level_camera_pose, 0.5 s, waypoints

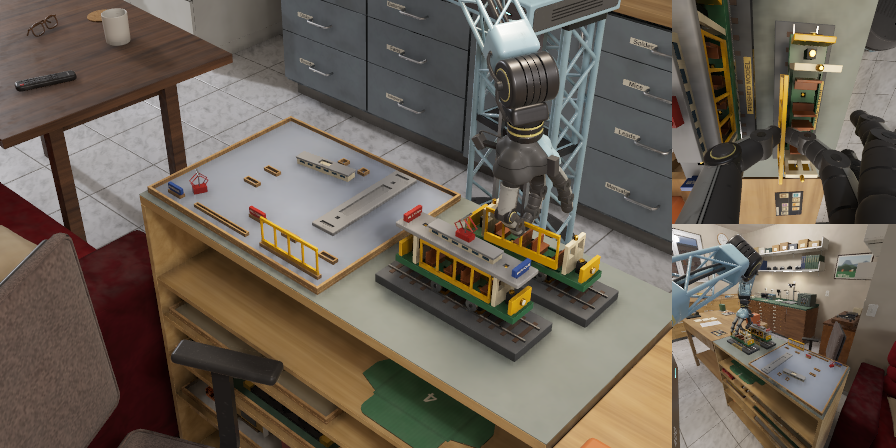R 313 953 1365, 7 100 -1, 69 -5 72, 0, tips 0 -14 175, 30 95 176, 0 7 177, -30 95 176. Camera 1957, -1 57 82, 100 2 0
R578738591507600499569495572000t500500500i500500500m500500500r500500500

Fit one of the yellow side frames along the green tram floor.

R580739593509600502569492572000t500513495m500480490r500501500
